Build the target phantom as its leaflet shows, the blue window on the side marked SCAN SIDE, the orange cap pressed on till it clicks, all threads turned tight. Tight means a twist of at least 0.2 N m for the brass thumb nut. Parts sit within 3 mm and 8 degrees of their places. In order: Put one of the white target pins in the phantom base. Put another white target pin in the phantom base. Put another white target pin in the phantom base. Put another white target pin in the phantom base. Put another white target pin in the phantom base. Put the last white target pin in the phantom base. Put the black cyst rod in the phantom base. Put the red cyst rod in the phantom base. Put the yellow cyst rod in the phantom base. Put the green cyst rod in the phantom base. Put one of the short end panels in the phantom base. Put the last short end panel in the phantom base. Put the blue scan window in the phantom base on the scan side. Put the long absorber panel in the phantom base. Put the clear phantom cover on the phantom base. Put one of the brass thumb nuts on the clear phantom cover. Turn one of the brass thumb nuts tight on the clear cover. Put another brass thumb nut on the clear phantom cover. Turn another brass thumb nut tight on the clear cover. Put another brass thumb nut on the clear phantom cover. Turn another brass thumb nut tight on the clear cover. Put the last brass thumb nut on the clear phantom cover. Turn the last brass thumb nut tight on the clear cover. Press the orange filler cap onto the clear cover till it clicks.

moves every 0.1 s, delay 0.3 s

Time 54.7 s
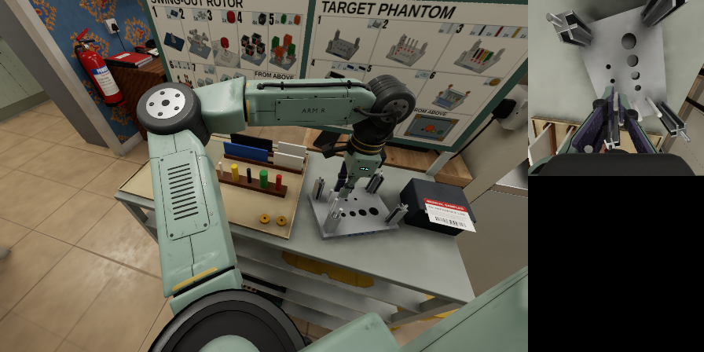C548 R552605333500600500486500401007e462549325 E477547

hold
hold
R499495500
R499486500e500490496
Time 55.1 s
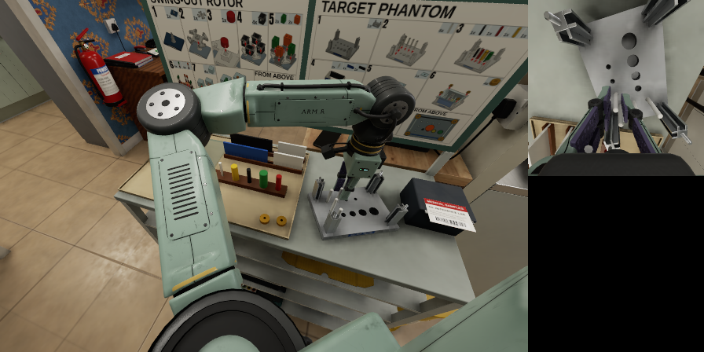C548 R552606333500600500486500401017e462549325 E477547

R498473501
R495460502
R484458505
R468466509e476490485
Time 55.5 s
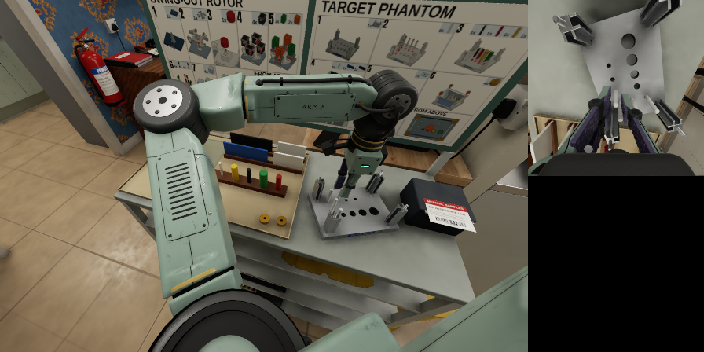C548 R551600333500600500487500401016e462545323 E477547

R455478513e466497482
R448488516e460504480
R446496516e461510480
R446499516e463512479
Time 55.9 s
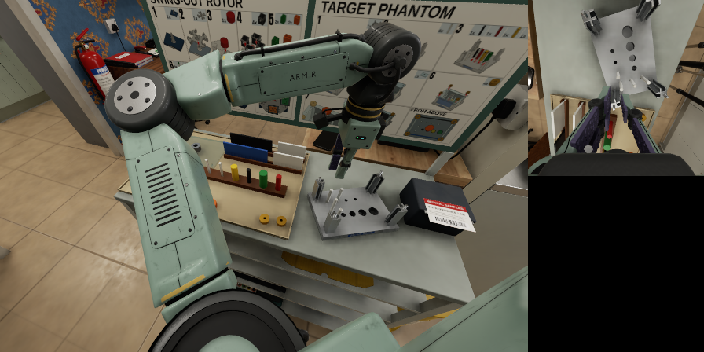C548 R539585337500600500486500401016e453542318 E477547

R446500516e465513479
R445501516e468513478
R446501516e471509476
R446501516e474498470
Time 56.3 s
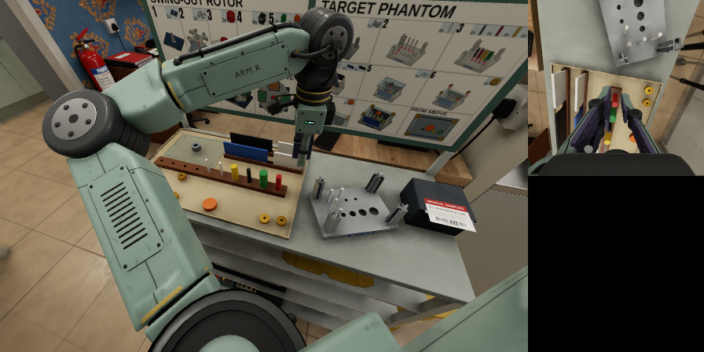C548 R516583344501600500486500401016e436547309 E477547

R445501517e477496471
R446502516e480503476
R445504516e482508479
R446506516e485498476
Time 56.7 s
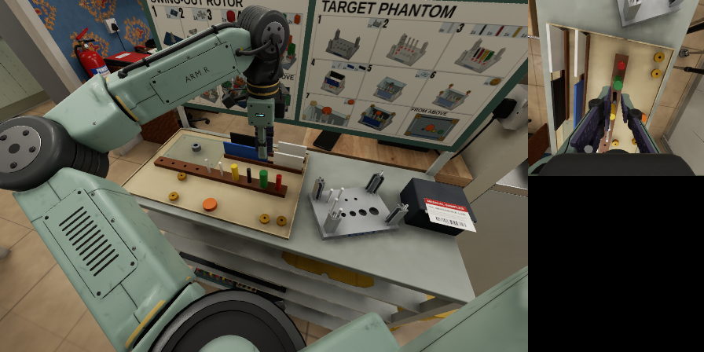C548 R493584351500600500486500401016e425548297 E477547

R447509516e488497478
R450513515e489506485
R459518512e490513490
R476519508e493511494
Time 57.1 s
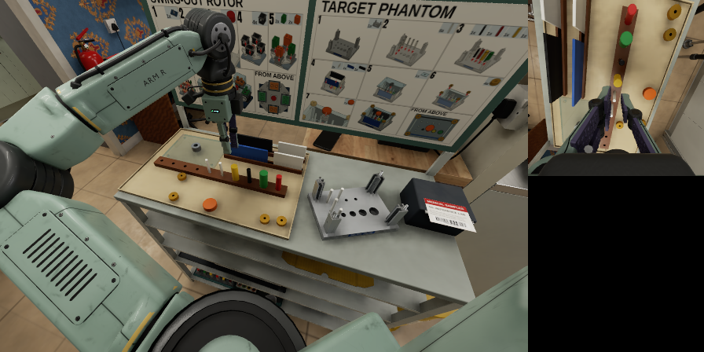C548 R470586358500600500486500401016e418549288 E477547

R489516504
R497511501
R500507500
R501504500
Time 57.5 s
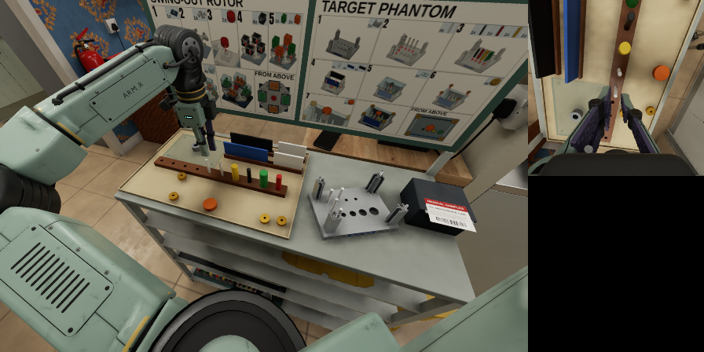C548 R458593361500600500486500401016e415553285 E477547

hold
hold
R500500500
hold
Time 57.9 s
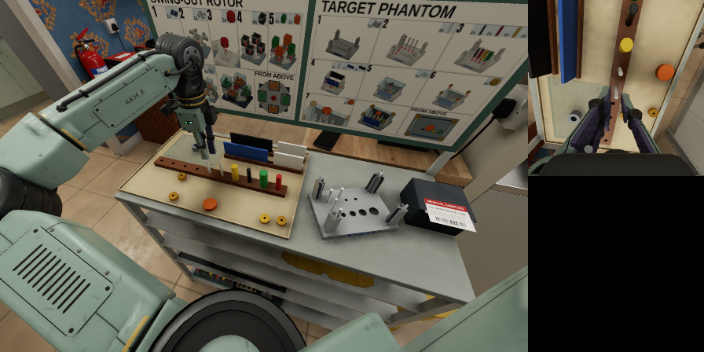C548 R458596361500600500486500401016e414555285 E477547

hold
R500509500
R500518500
R499522500
R500520500e497507498
R500512500
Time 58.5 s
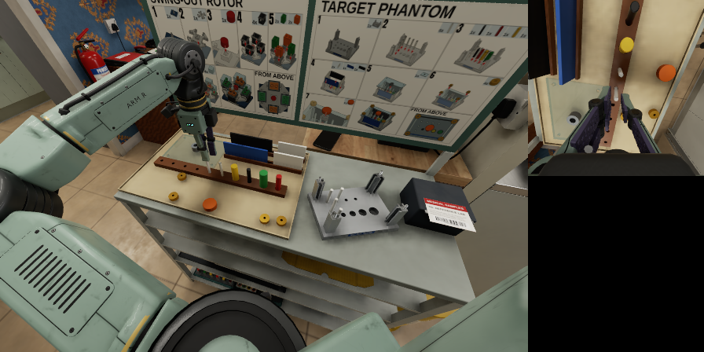C548 R458599361500600500486500401016e413557285 E477547

R500504500
hold
R500500500500500500484
hold
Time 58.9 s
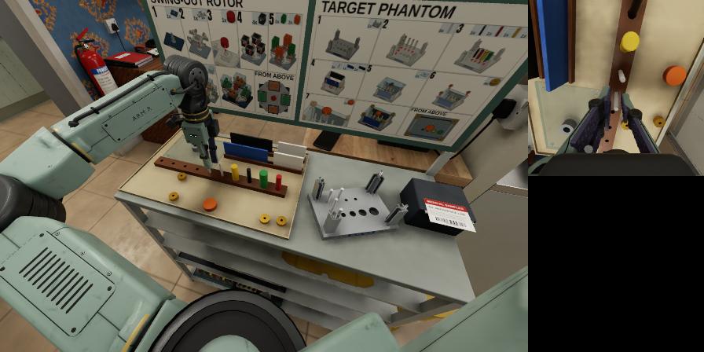C548 R458605361500600500486500401016e413559285 E477547

hold
hold
hold
hold
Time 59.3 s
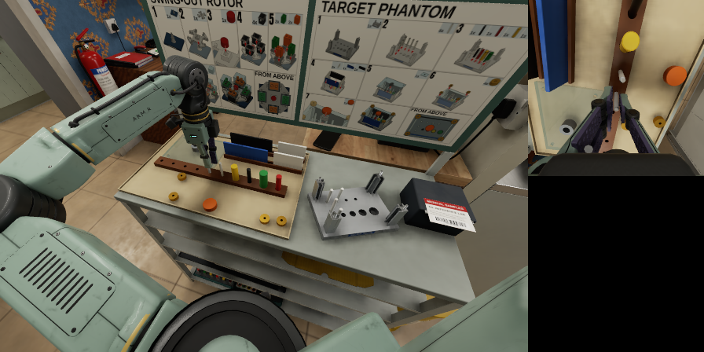C548 R458605361500600500486500401008e413559285 E477547

hold
hold
R500491500
R500480499
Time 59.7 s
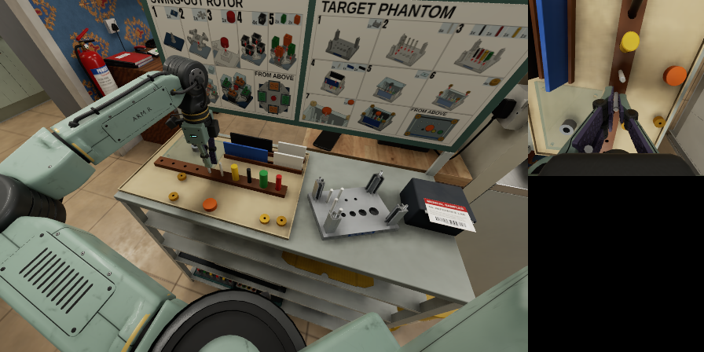C548 R458605361500600500486500401007e413559285 E477547

R502465499
R506454499e509476503
R516451496e512472505
R527455493e514474508
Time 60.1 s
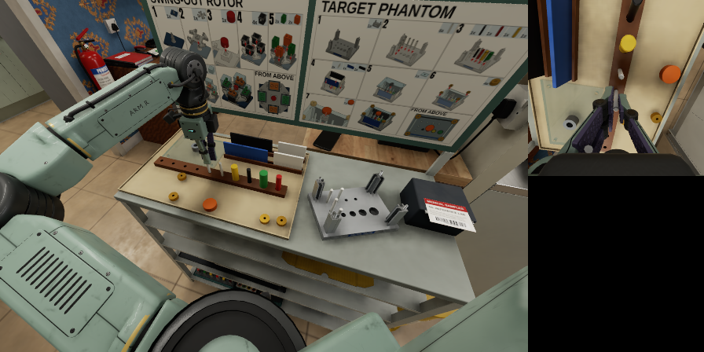C548 R458597361500600500486500401007e414556285 E477547

R538467490e515478510
R547479488e516482512
R552490486e516487514
R554497485e516489515
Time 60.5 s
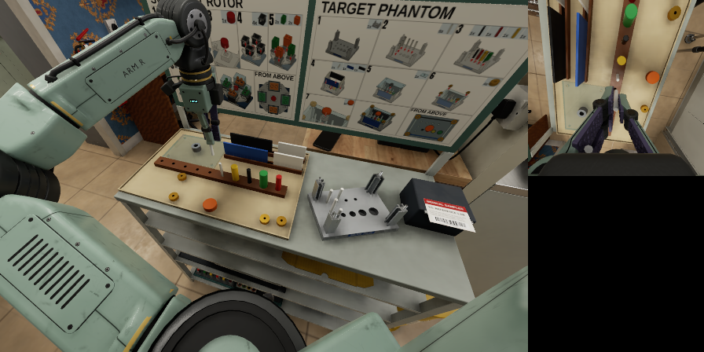C548 R468579358500600500486500401007e419545288 E477547

R553500486e517490516
R555500486e520489518
R554500486e522489519
R553500486e523498525
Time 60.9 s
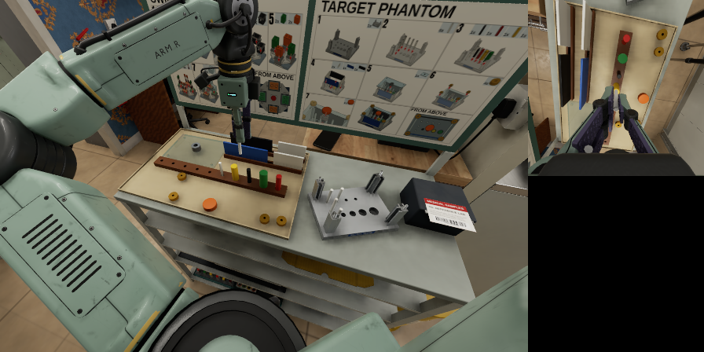C548 R491576352499600500486500401007e427539294 E477547

R554501486e526504529
R555501486
R555500485e534501528
R554500485e536504529
